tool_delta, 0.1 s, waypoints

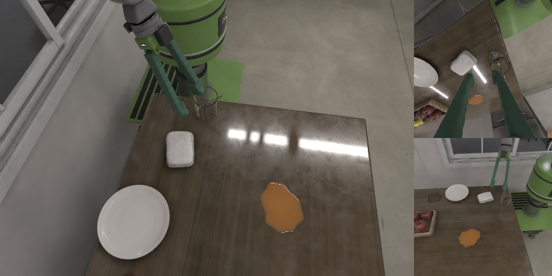R -80 585 462, 31 93 -18, 53 -1 85, 62. Camera 742, -4 87 49, 100 5 0

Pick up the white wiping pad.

R502482510504501510510
